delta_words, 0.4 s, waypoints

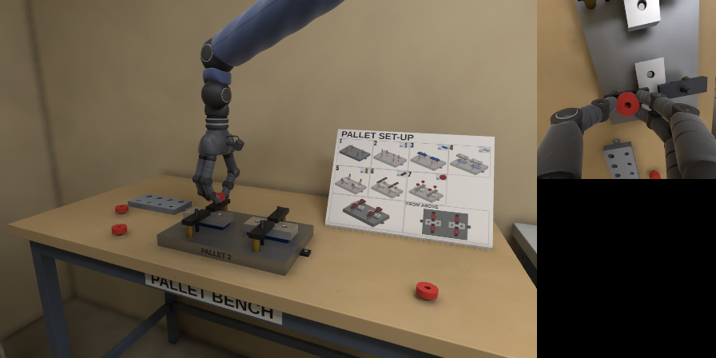R -134 276 868, 0 100 0, -62 0 -79, 28, tips 0 -26 176, 15 24 178, -15 24 178. Base. Camera 1239, 0 26 97, 100 -1 0

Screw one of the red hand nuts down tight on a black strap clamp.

R right 1 near 2 cw 46 close 15t500514495i500489497m500491497 B500500500
